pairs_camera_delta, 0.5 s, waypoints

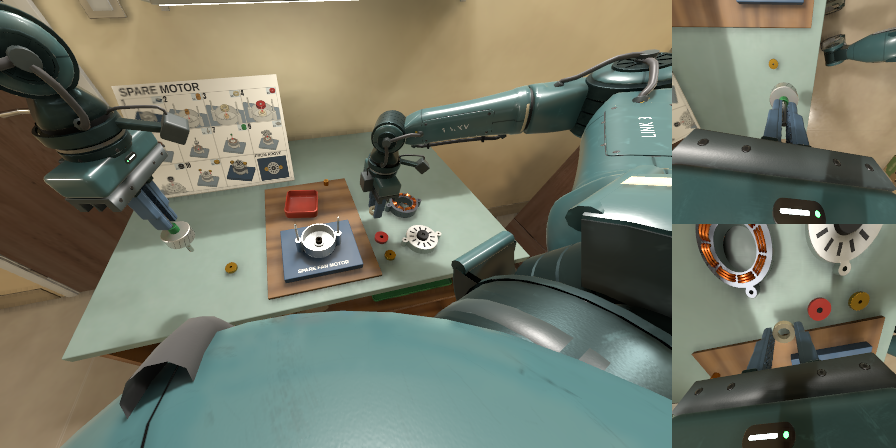R 102 -41 587, 0 64 77, 22 75 -62, 29. L -263 -9 344, 0 64 77, 0 77 -64, 7. Base. Head -29 50. Camera 481, 0 -64 -76

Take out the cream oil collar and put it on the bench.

R: position x=+5 y=+27 z=+38 rotation rx=+0.3 ry=+0.0 rz=+0.1 grip=-28 | L: position x=+0 y=+0 z=+0 rotation rx=+0.0 ry=+0.0 rz=+0.0 grip=-7 | head pan=+0.0 tilt=-0.1
